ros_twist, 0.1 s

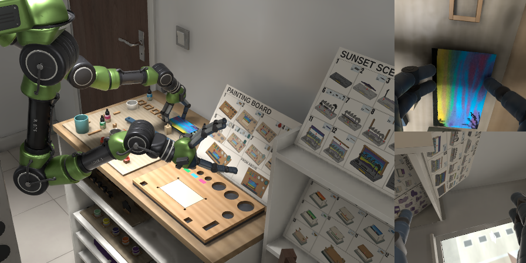R 397 -549 1196, 68 -69 24, -17 17 97, 126, tips 0 -75 146, 12 74 147, -12 74 147. L 751 135 856, -1 0 -100, 100 1 -1, 61, tips 0 39 141, 12 -39 143, -12 -39 143. Base. Camera -429 -1413 1952, 55 66 -51, 77 -64 1

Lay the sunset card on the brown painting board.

right_twist: {linear: {x: 0.000, y: 0.000, z: 0.000}, angular: {x: 0.00, y: 0.00, z: 0.00}}
right_gripper: {position: 0.126}
right_thumb: {thumb_x: 0.000, thumb_y: 0.000, thumb_z: 0.000}
right_index: {index_x: 0.000, index_y: 0.000, index_z: 0.000}
right_middle: {middle_x: 0.000, middle_y: 0.000, middle_z: 0.000}
left_twist: {linear: {x: 0.004, y: -0.007, z: 0.018}, angular: {x: 0.00, y: 0.00, z: 0.00}}
left_gripper: {position: 0.058}
left_thumb: {thumb_x: 0.000, thumb_y: 0.000, thumb_z: 0.000}
left_index: {index_x: 0.000, index_y: 0.000, index_z: 0.000}
left_middle: {middle_x: 0.000, middle_y: 0.000, middle_z: 0.000}
cmd_vel: {linear: {x: 0.000, y: 0.000}, angular: {z: 0.00}}
